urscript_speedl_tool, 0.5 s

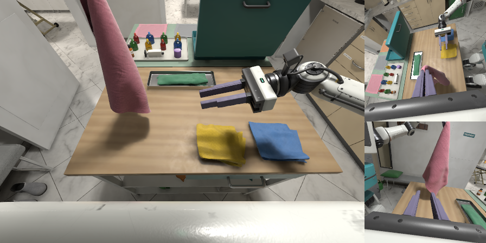R 65 289 283, -96 28 -1, -1 0 100, 35. L -191 21 337, 51 80 30, 19 24 -95, 3. Base. Head 0 55. Camera 1310, 0 82 57, 100 0 0

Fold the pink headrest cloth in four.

speedl(in_tool([0.007, 0.000, -0.004, 0.00, 0.07, 0.00]), a=5) # right
rq_move(186) # right
speedl(in_tool([0.089, 0.057, 0.006, -0.16, 0.15, 0.31]), a=5) # left
rq_move(244) # left
set_base([0.000, 0.000, 0.000])
set_head([0.00, 0.00])
